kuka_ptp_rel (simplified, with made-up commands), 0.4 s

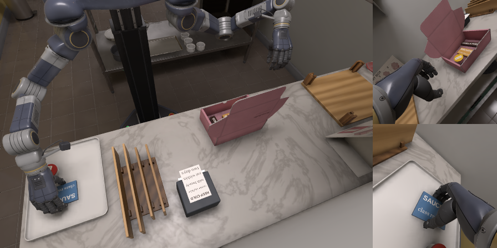R joints 69 57 -72 83 51 -63 5, 558 -390 838, 2 0 -100, 100 1 2, 70, tips 15 -4 125, 21 80 125, 4 81 125, -13 80 121, -28 78 109. L joints 103 65 -45 85 93 -97 -44, 328 541 1007, 16 -6 -99, -93 34 -17, 42, tips 15 -18 124, 21 -75 126, 4 -76 125, -13 -76 122, -27 -78 109. Torso joints 521. Base. Camera 858 -52 1567, -52 20 -83, 33 94 3

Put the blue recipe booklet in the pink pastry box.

R: PTP_REL {A1 -0.59, A2 4.77, A3 1.99, A4 3.62, A5 3.11, A6 -4.94, A7 2.99}
R: GRIP(54.7)
L: PTP_REL {A1 0.18, A2 -0.07, A3 0.08, A4 -0.06, A5 0.10, A6 -0.11, A7 -0.20}
